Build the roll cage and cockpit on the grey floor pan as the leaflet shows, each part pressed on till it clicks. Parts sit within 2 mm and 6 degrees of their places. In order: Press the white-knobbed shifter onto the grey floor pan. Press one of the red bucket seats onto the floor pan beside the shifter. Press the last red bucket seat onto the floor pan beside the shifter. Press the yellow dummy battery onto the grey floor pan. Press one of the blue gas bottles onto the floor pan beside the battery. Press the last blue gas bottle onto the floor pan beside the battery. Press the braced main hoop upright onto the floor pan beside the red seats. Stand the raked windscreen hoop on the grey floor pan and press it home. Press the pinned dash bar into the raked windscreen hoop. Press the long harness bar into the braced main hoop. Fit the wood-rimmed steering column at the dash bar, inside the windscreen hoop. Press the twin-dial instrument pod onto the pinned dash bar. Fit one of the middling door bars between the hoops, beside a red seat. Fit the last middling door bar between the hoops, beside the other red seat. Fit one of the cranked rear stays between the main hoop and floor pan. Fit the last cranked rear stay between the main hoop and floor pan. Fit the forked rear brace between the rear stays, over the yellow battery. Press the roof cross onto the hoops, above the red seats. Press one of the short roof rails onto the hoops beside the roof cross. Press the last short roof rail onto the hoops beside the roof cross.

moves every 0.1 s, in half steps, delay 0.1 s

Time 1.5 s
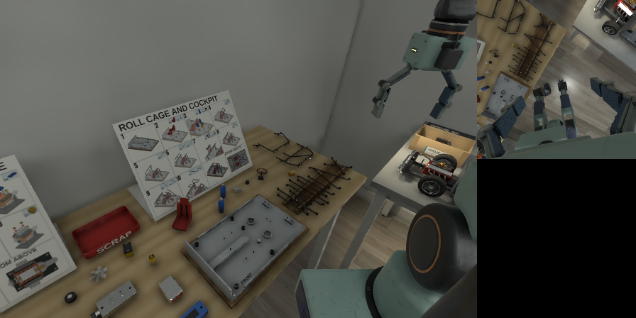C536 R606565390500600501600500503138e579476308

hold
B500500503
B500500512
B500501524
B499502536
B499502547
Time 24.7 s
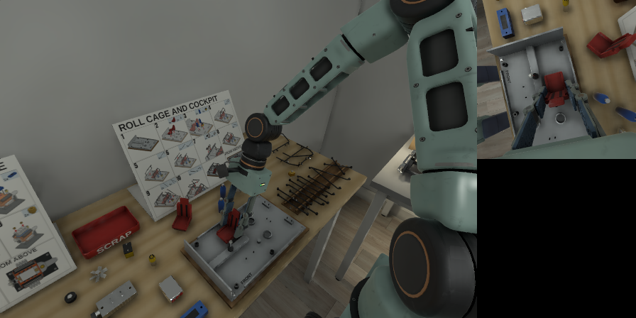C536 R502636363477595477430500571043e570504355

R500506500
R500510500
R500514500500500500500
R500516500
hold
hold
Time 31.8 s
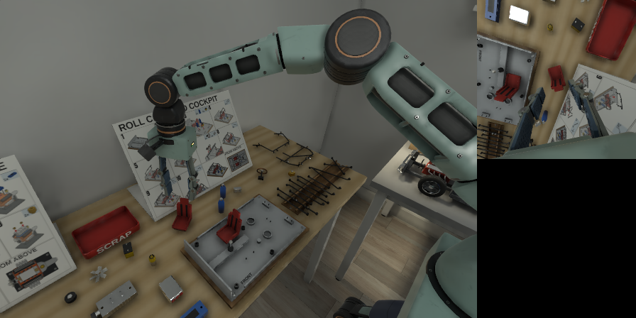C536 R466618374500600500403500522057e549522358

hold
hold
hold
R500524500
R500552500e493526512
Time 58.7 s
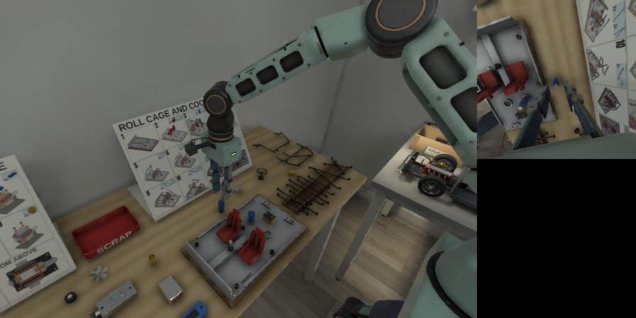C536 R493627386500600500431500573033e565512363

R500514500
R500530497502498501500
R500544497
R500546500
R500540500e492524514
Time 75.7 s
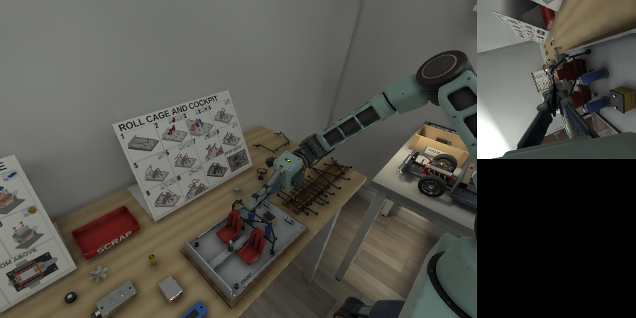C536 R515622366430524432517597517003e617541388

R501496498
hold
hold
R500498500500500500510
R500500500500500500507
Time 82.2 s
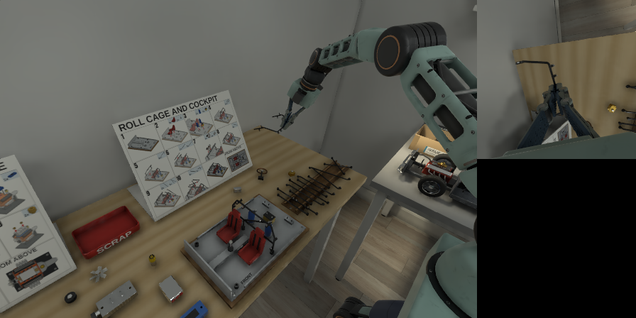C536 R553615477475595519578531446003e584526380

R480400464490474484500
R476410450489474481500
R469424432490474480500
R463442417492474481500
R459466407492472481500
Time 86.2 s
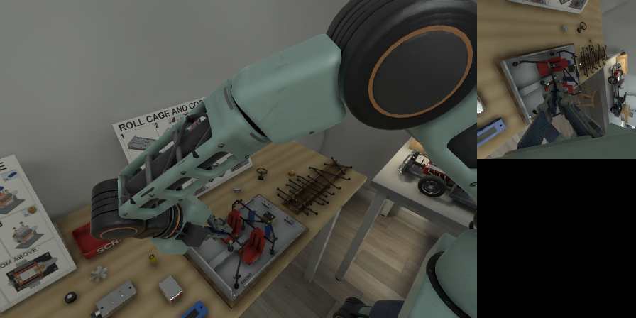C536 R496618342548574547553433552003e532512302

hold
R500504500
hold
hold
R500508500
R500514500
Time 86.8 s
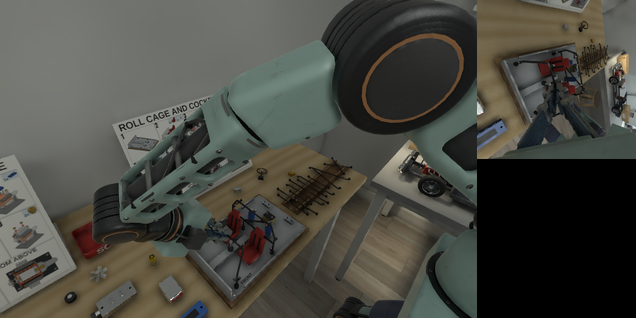C536 R496620342548574547553433552003e531513302

R498516499
R497518498
R497518498
hold
hold
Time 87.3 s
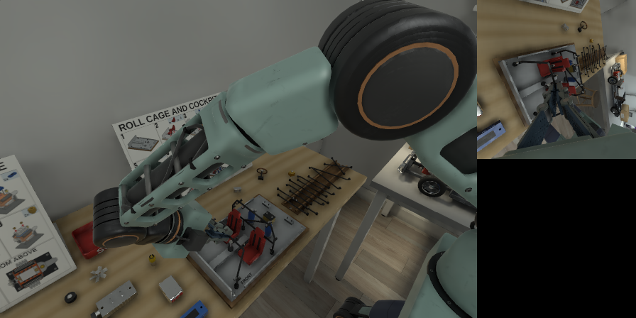C536 R496620342548573548552432551003e530514302

R497506498
R497496498
hold
R498496499
hold
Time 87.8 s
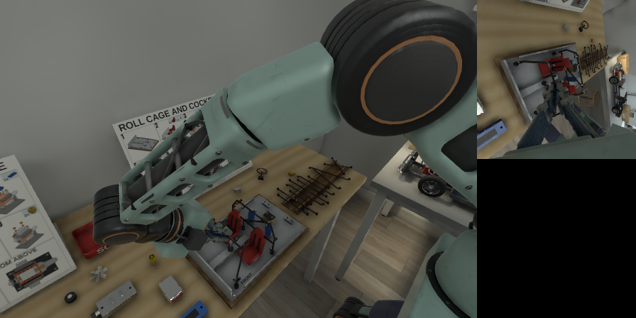C536 R496620342548574547553433552003e531513302

hold
R499498502500498500510
R499500502500498500507
R500500500500500500500
hold
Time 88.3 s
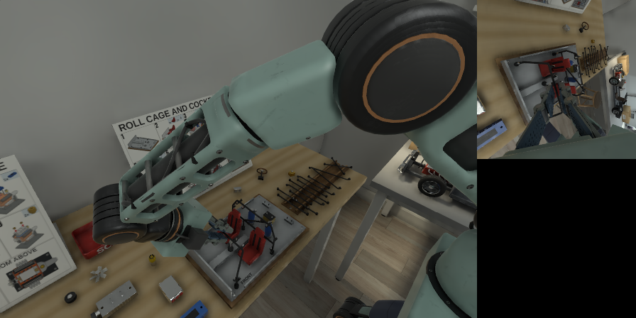C536 R496620342547574548553433552013e531513302

hold
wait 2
R493488492
R490474490499500502500
R509460507495500506500
R537456534489500511500
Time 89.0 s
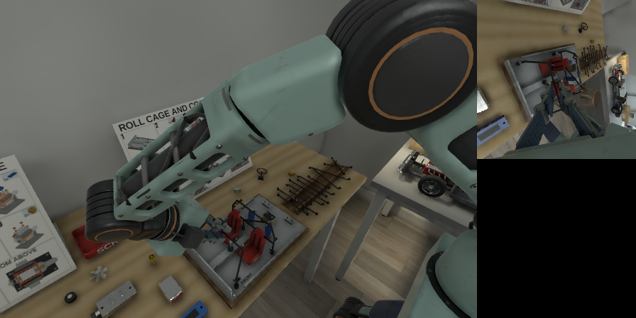C536 R495615341546576547554435553013e534509302

R562468557486500514500
R572484567485500516500
R577494571482500516500
R577496571481502518500
R575496572481502518500
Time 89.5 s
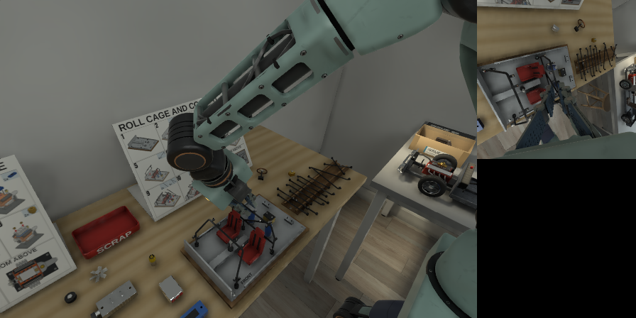C536 R514610359533588534563452562013e554491313

R575496572481500518500
R577498573481500518500
R578500572482500519500
R575500572484500518500
R575502572482500516500
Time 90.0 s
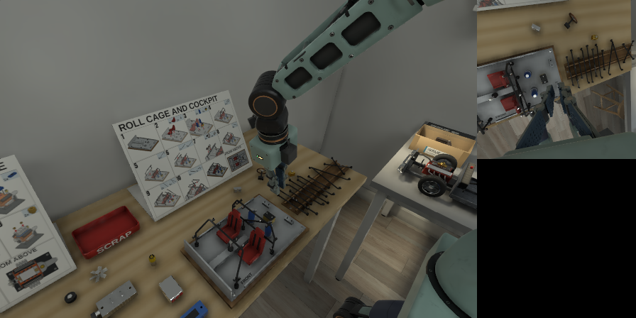C536 R535610379517597518569475568013e573483323

R572510570482500516500
R571522569484500518500
R561546558484500518500
R543568542486500514500
R523582523491500508500
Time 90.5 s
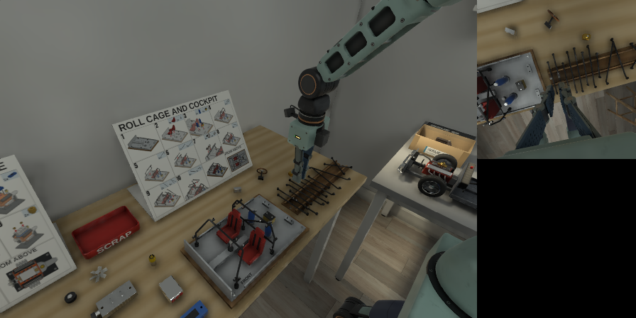C536 R552619395502600502571497570013e581487339

R507582508496500505500
R500566500
R500544497
R500522497
hold
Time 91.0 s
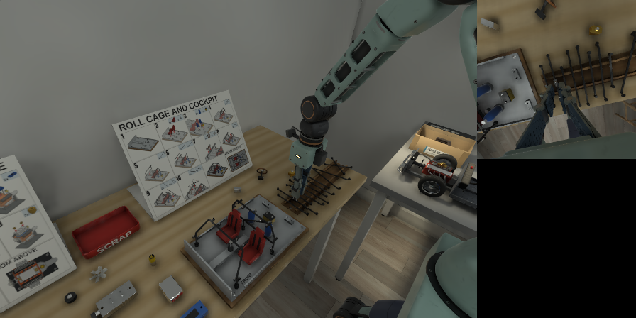C536 R553635396500600500571500570013e577494349

R500500500
hold
R500502500
R500516500
R502530501500498500500
R500532503
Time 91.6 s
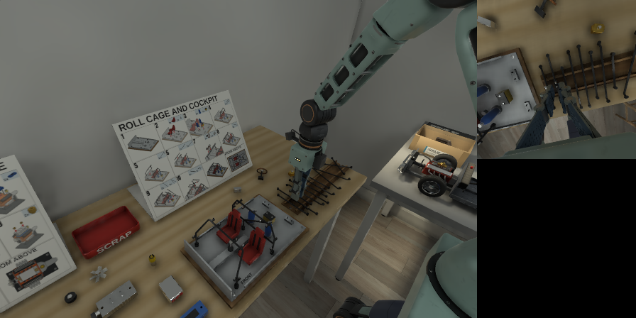C536 R553637396500600501571500570013e577494350

R500526500
R498514499
hold
R500500500
hold
R500500500500500500487
hold
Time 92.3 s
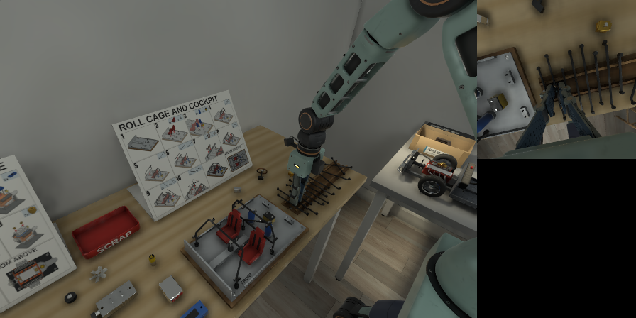C536 R553642396500600501571500571013e575497353

hold
hold
hold
hold
hold
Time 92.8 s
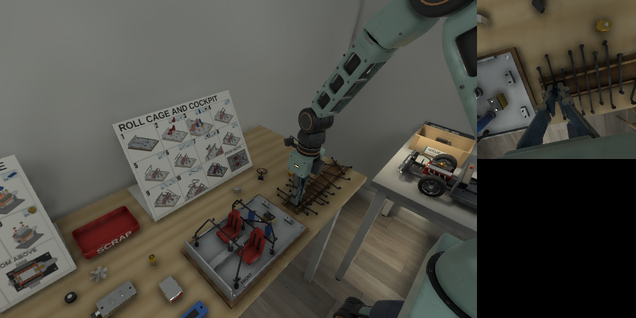C536 R553642396500600501571500571007e575497353

hold
R500482500
R500458500
R498430496
R493412492
R482400484
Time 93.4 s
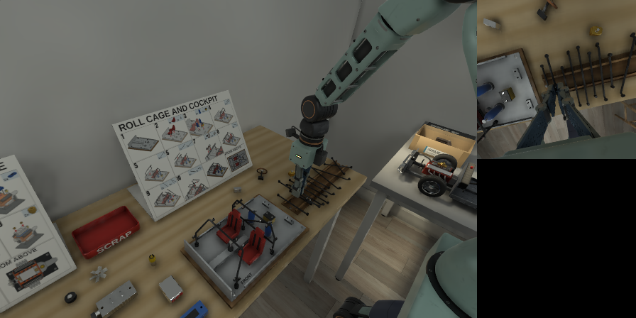C536 R553628395499600501571500571007e579490345

R471402472
R453418456
R439436445
R428458433
R423476427
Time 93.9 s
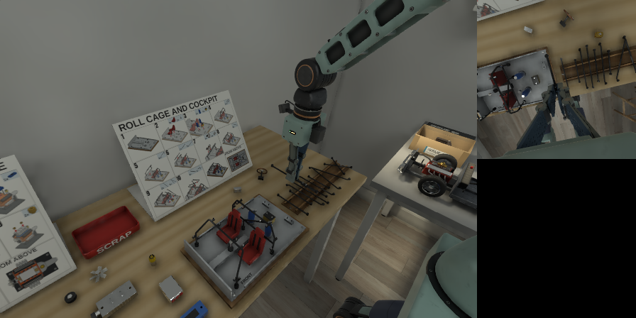C536 R539608383500600501571499571007e582482329

R420490424
R420498424
R419502426
R419502426
R419500426
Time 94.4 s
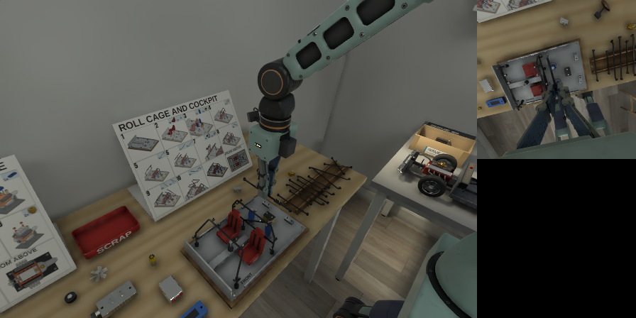C536 R517607362500600501571499571007e575483323

R420502424
R420506424
R420516427
R426534432
R434552438
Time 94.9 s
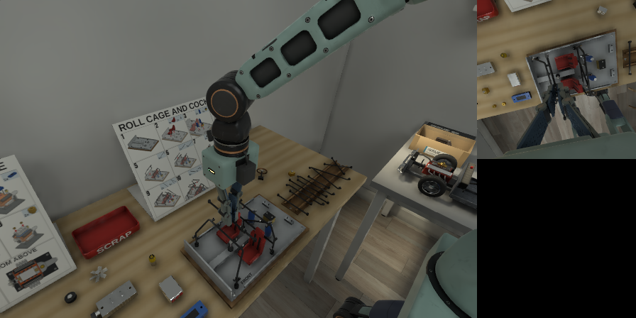C536 R498609344500600501571499571007e566486320

R455566457
R475572477
R489562491
R497540498
R500520500
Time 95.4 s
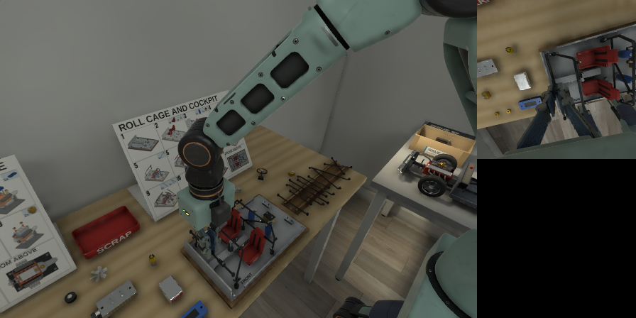C536 R489627336500600500571500571007e551495321

hold
R502500501
hold
R502500501
R505504504
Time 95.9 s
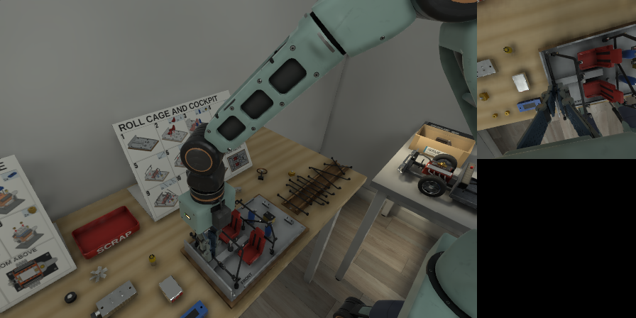C536 R489628336499600501571500571007e550496321

R507508508
R503508505
R502506501500502500500
R500508500
R500510500
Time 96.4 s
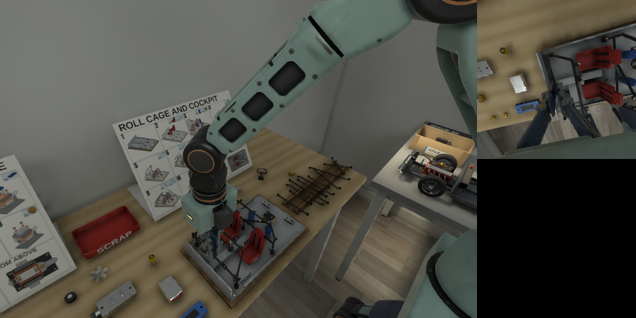C536 R490629337499600501571500570007e550496322

hold
R500502500
hold
hold
R500506500
R500512500
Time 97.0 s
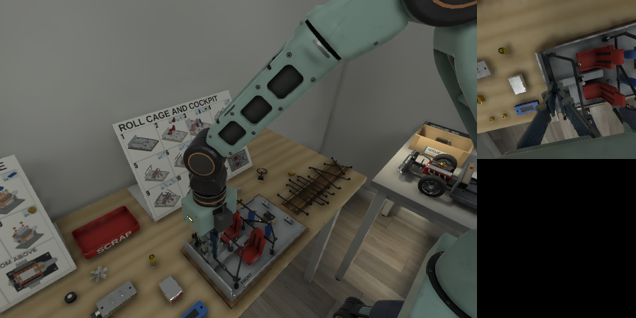C536 R490631337499600501571500570007e549497322

R500514500
R500516500
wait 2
R500506500
R500498500
R500496500
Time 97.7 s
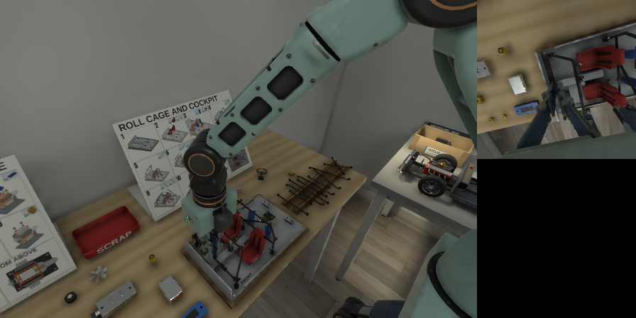C536 R490631337499600501571500570007e549497322

hold
hold
R500498500500500500510
R500500500500500500509
hold
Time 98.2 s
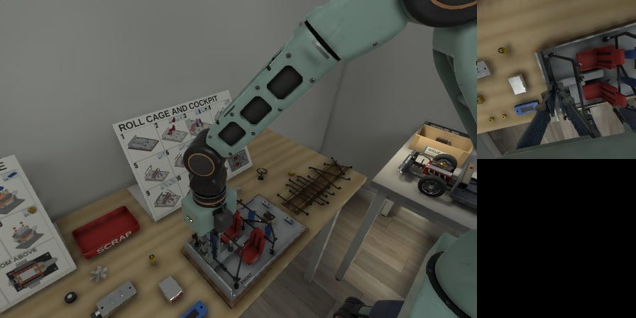C536 R490630337499600501571500570016e549497322

hold
hold
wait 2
R500482500
R502458501
R507432508499500502500
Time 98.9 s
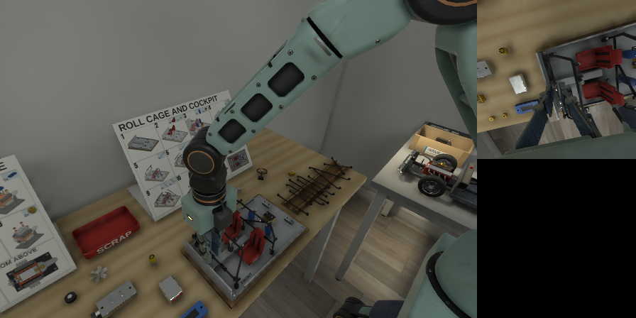C536 R490626337499600501571500570016e551495321

R519418518499500504500
R539424538499500504500
R554438558499500504495
R565460572499500504500
R572478577499500504500
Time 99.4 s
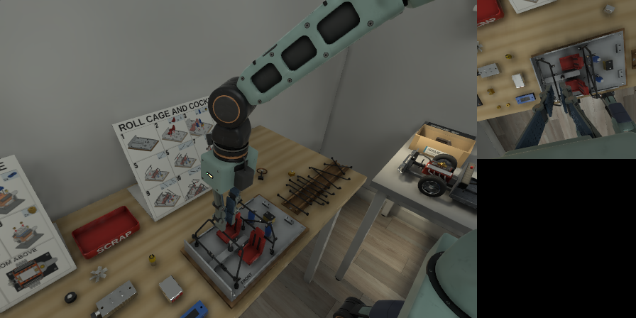C536 R501609349494600500571504570011e569485321

R574492581499500504500
R574498581496500505500
R574500581498500506500
R575500582499502504500
R574500581499502504500
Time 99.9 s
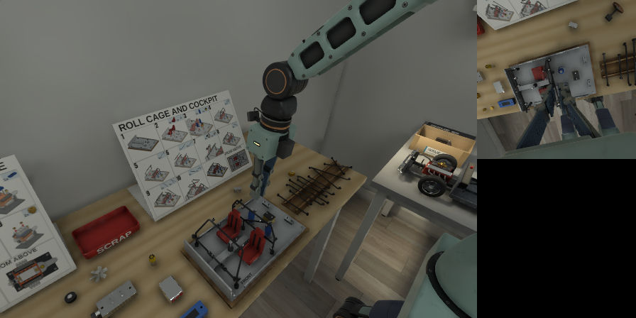C536 R522607371489599498571509570011e580482327

R574500581499500504500
R574500581501500506500
R574500581501500506500
R574502581499500504500
R575506582499502504500
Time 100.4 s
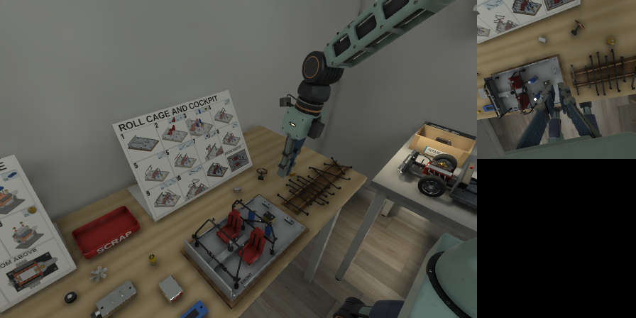C536 R540607390484599497571513570011e586483333

R574516581499502507500
R569526577499500507500
R561548568499500504500
R554570558500500503500
R536584538501502506500
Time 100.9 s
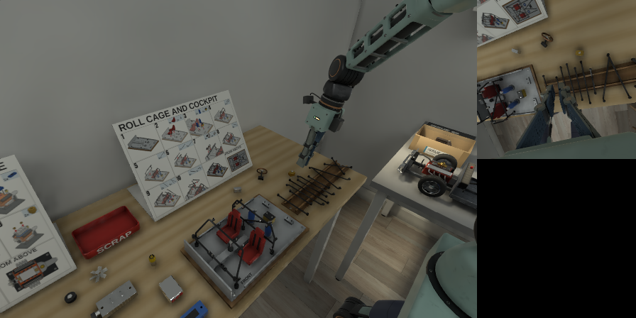C536 R560618412479598496570518569011e593491352

R518588522e519544563
R505572509502500504500e513536548
R500552503e505526529
R498526499e500512513
hold
